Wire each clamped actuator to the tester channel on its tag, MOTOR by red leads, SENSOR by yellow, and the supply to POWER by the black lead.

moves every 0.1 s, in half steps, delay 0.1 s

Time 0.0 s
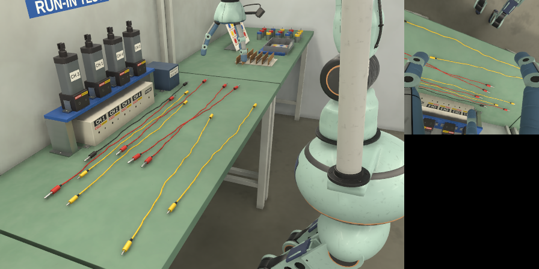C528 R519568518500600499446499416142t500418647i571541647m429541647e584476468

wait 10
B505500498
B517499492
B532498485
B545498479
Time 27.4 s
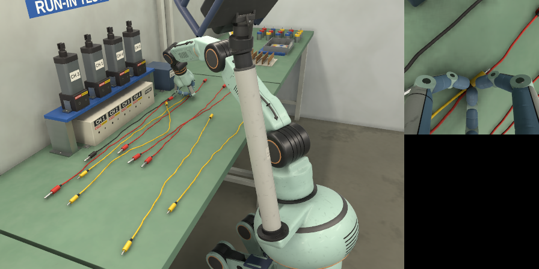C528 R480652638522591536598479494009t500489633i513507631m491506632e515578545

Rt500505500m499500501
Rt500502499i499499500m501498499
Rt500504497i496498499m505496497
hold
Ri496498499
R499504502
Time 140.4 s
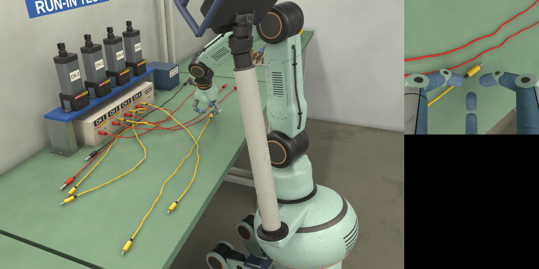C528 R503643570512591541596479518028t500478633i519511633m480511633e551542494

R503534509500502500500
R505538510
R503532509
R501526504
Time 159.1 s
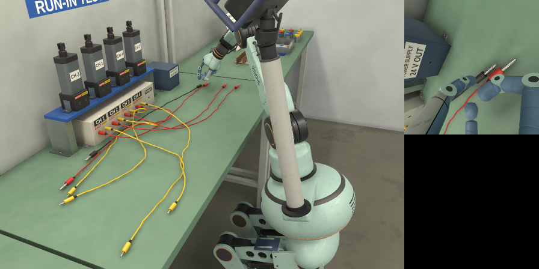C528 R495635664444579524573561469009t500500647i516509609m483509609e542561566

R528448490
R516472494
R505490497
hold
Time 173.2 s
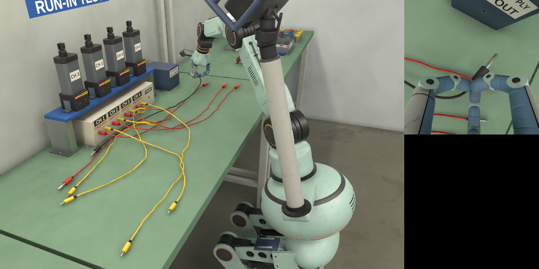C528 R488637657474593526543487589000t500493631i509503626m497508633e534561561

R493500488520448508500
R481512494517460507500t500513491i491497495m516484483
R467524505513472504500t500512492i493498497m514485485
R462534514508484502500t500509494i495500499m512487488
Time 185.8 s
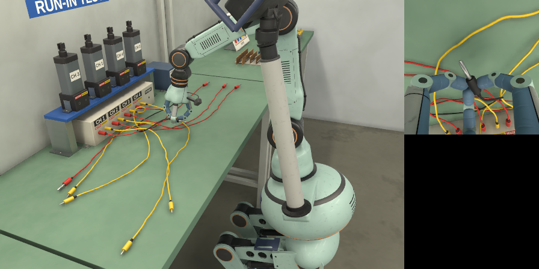C528 R472639544484599500413486452011t500486630i514509632m490500629e557542519

R527502564502462499500
R525502564502462499500
R522502565501462498500m510502494
R522504567500460500500
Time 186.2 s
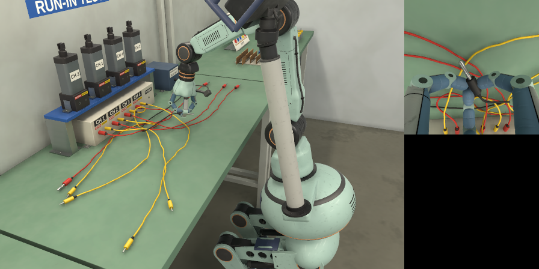C528 R477640558485599496431486429011t500486629i514509632m490500629e554542518

R522506567500460500500
R518506570502464499500
R517508574502466499500
R515510574502466501500
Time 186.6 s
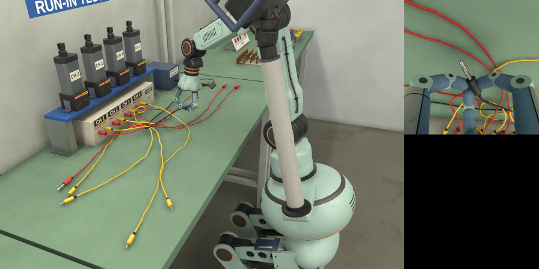C528 R481641573487599492453486413011t500486629i514509632m490500629e546544523

R514510573502466501500
R511510574501466498500i487491490
R509512574501468498500
R510512576502466499500
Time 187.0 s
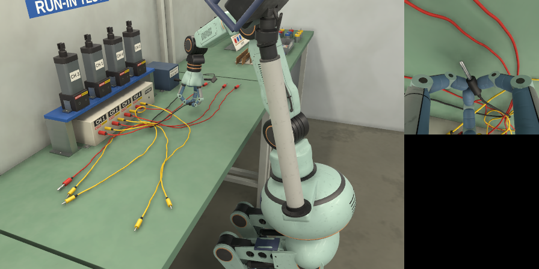C528 R484643590489599488477486404011t500486629i514509632m490500629e539547533

R510512572502468501500
R508512569500470500500m511503494
R507516561500472500500
R505526545502480501500
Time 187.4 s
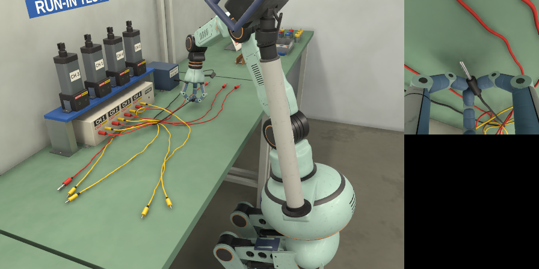C528 R486646604492599486500486401011t500486629i514509632m490500629e533553544

R503534532502488501500
R501532517
R500524506500498500500i487490490
hold
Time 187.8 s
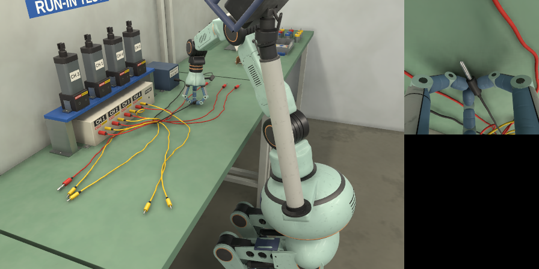C528 R486653609493599486506486401011t500486629i514509632m490500629e531556549

R500504500
Ri487490491
hold
Rt500502499i490492493m507499496
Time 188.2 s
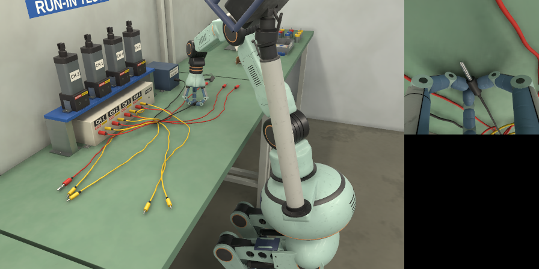C528 R486653609493599486506486401011t500486629i514509632m490500629e531556549

Rt500501500i496497498m503501499
Rt500499500i501500500m499501500
Rt500497500i503501500m497502500
Rt500494500i504502500m496503500
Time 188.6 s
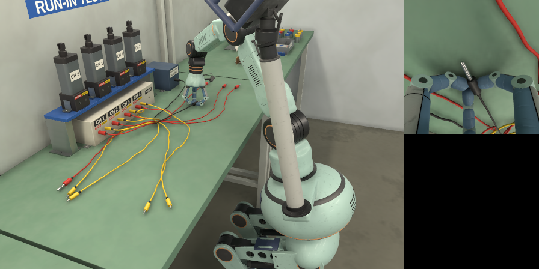C528 R486653609493599486506486401015t500485629i515511631m488500629e531556549

Rt500490503i507503501m490510502
Rt500489503i508503501m488511503
Rt500489504i508503502m493509503
Rt500490505i507502502m498504502
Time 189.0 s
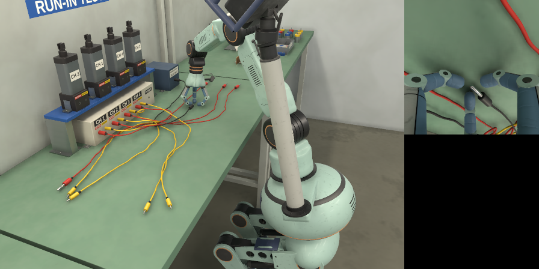C528 R486653609493599486506486401032t500477630i521513632m478510631e531556549

Rt500492505i505501501
R500500500t500493505
R500484500t500501502i499499499m502500499
R500466500500504500500t500508499i491495496m507497496
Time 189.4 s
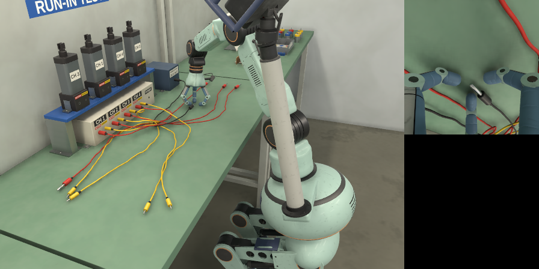C528 R486651609493599486506487401038t500471633i525514633m479512632e531555548

R501454498500522494500t500515494i484492492m513493492
R499452496499546489500t500515492i482491489m516491489
R495456494500568485500t500498501i501501502m498501502
R496460493501584482500i507504507m491505507
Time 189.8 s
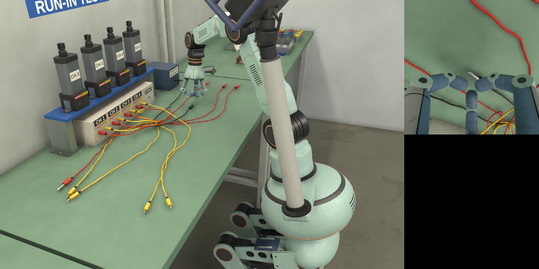C528 R486641608496599488473488404007t500486627i510506625m492505624e533553545

R498476493504590480500t500492505i509505508
R497492495506592481500
R497500495509594484500t500499501
R495500494510594486500
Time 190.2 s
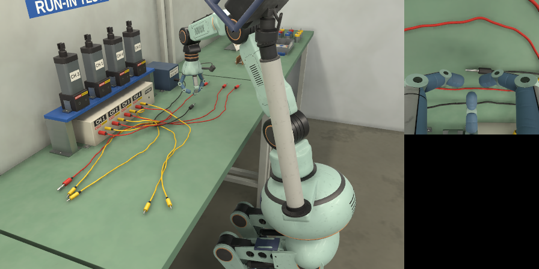C528 R486638607504600493418499443027t500478632i518511632m481511633e532553543

R496498493512594487500
R497500495514592488500
R497502495516592490500
R495502494517594493500
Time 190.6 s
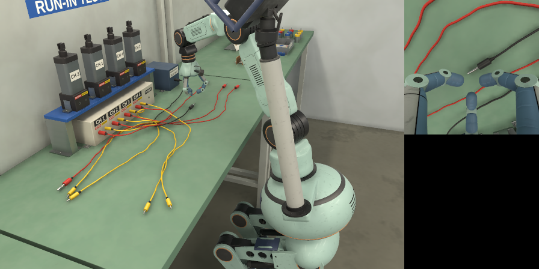C528 R485638606511599499401511511028t500478633i519511633m481511633e532553541

R495500494521592494500
R497500495522592496500
R497500495523592499500
R497500495523592501500
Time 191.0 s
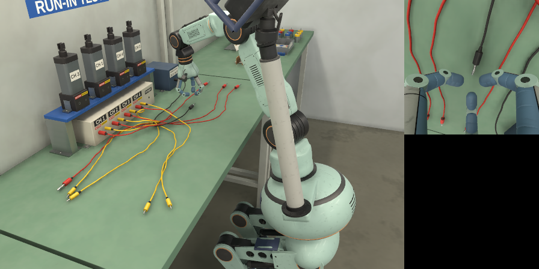C528 R485638605516599506432507573028t500478633i519511633m481511633e531552539

R495500494525592501500
R495500496528592504500
R495500496529590507500
R497500495529588509500
